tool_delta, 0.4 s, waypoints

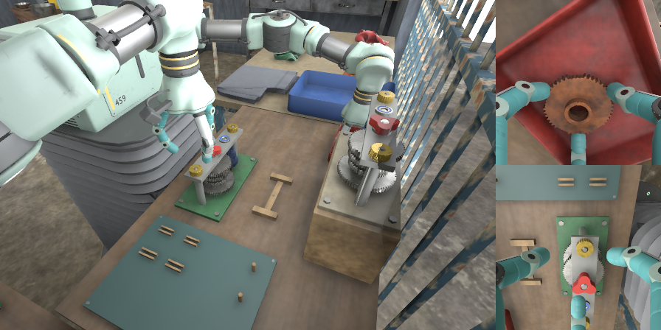R -108 308 410, 0 100 0, -59 0 81, 69, tips 0 -43 146, 37 21 146, -37 21 146. L 299 475 621, 0 100 0, 90 0 -44, 68, tips 0 42 146, 36 -21 146, -36 -21 146. Base. Camera 494, -1 66 75, 100 2 0

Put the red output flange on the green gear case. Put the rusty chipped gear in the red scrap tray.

R563452485500500500502t500499500i501501500m499501500 L500500499500500500485t500479494i474516490m527516490 B500500500
